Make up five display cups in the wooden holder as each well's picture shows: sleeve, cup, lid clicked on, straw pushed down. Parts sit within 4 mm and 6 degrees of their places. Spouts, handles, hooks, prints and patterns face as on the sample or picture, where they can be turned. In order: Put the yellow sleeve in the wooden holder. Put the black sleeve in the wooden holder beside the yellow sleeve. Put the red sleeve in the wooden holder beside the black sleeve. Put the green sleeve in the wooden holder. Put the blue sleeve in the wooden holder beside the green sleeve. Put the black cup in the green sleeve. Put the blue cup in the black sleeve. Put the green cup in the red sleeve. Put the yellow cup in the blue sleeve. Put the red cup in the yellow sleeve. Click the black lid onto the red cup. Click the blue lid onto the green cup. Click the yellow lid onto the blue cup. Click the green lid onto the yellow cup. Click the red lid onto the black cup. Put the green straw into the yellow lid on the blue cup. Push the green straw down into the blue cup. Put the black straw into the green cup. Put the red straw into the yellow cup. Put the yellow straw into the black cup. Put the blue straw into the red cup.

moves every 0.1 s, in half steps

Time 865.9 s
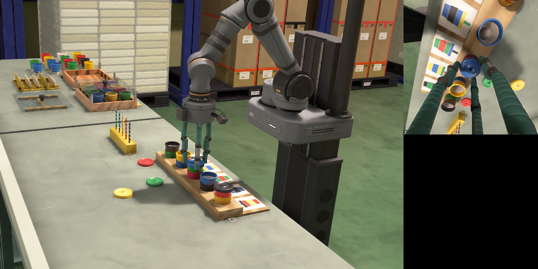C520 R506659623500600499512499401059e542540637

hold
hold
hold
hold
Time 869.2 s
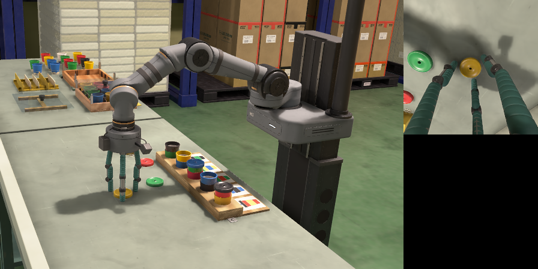C520 R453675599500600500512500401069e500575624

R500500500500500500476
hold
hold
hold
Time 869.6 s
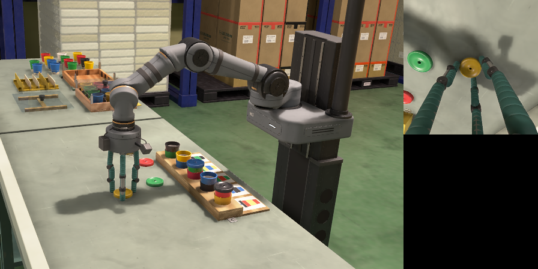C520 R453675599500600500512500401055e500575624

hold
hold
hold
hold
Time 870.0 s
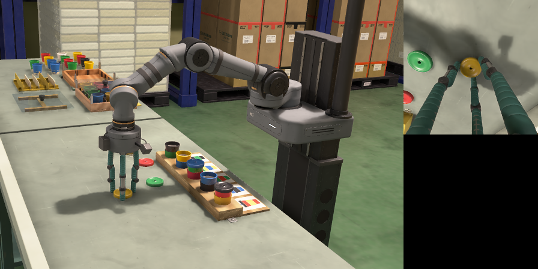C520 R453675599500600500512500401054e500575624

hold
hold
R506486501
R516470501
R544458502
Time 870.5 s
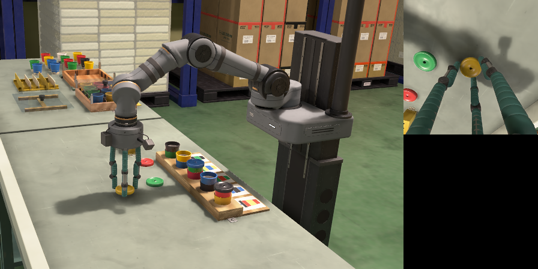C520 R455671599500600499512500401054e502572624

R575454503
R595454505
R604458507e586440499
R604462507
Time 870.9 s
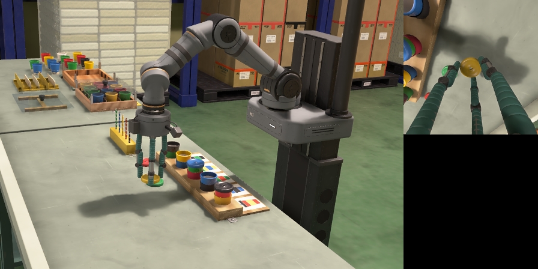C520 R476662601499600499512499401054e518557624

R606464507
R606464507
R605464505
R605468505
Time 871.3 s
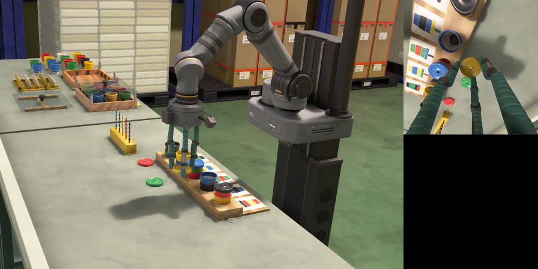C520 R499653602499600499512499401054e538545626

R603476506
R584492505
R562508503
R532516502
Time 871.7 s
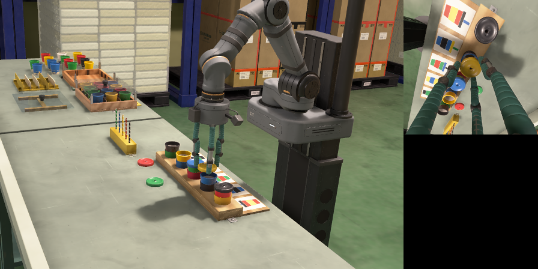C520 R515653603499600500512500401054e552540628

R512516500
hold
R500502500
hold
hold
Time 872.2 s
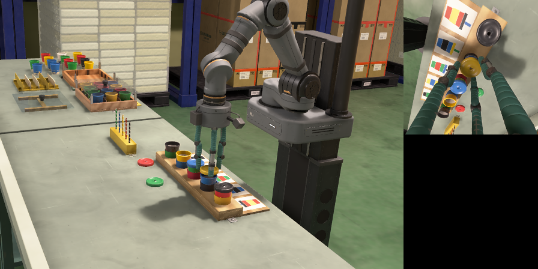C520 R516654603500600500512500401054e552540628

R500508500
R500516500498500500500
R500522500
R500522500
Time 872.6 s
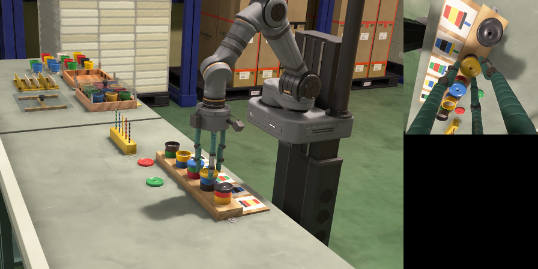C520 R516657603500600499512499401054e550541627

R498520500
R498520500
hold
R498518500
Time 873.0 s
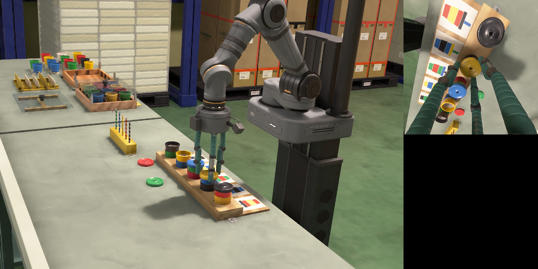C520 R516658603500600499512499401054e549542627

hold
hold
R500510500
R500502500502500500515
hold
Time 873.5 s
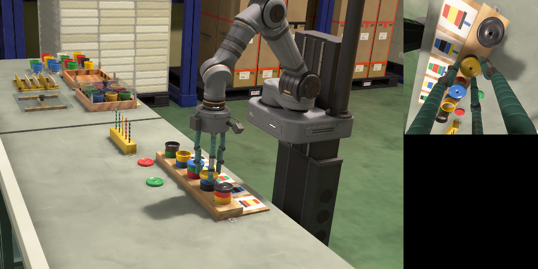C520 R516658603500600499512499401056e550542627

R500500500500500500500
hold
hold
hold
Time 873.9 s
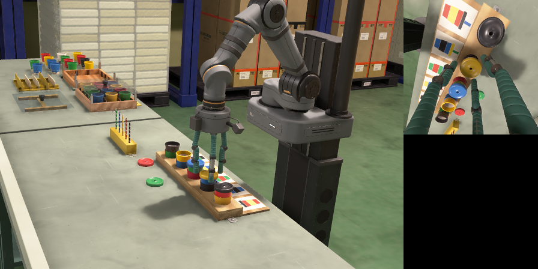C520 R516658603500600499512499401069e550542627

R500488500
R496476501
R475470512
R451472524
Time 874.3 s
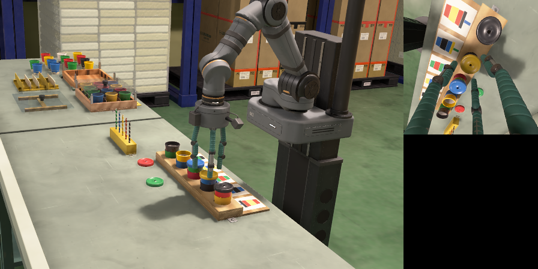C520 R514654604500600499512499401069e550540629

R425480533
R412490539
R407496542
R409502540
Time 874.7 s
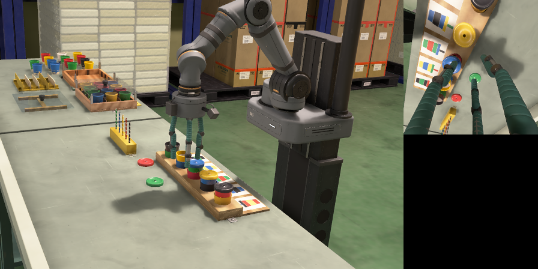C520 R496651612500600499512499401069e538541633

R413516541e436530515
R418532538
R433554531
R451570522502500502500
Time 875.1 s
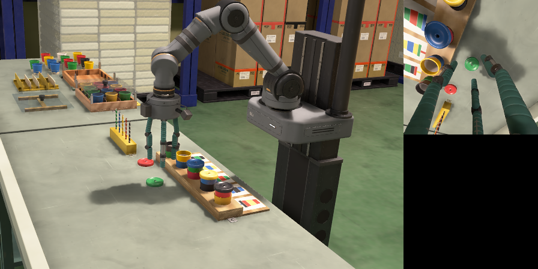C520 R478658620501600499512499401069e523549635

R474566511
R491550503
R500532500
R500518500
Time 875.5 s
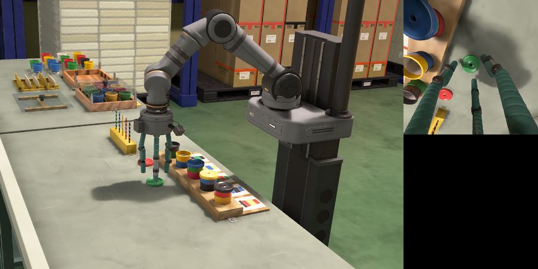C520 R475669622500600500512500401069e516556635

R500508500
hold
hold
hold
